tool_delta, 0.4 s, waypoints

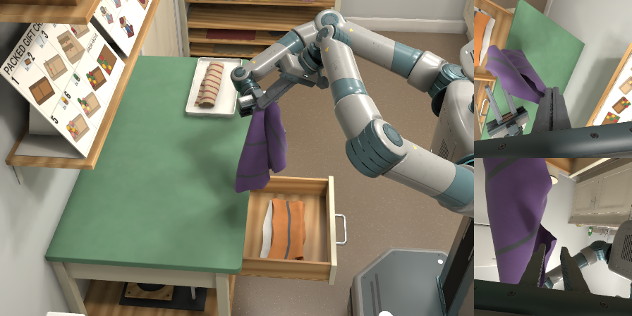R 102 1139 1309, 39 14 -91, 92 0 39, 30. L 56 957 1231, -65 76 5, -70 -57 -43, 2. Base. Camera 2195, -1 69 73, 100 2 0

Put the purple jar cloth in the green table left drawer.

R499503550500500500500 L500500500500500500498 B500500500
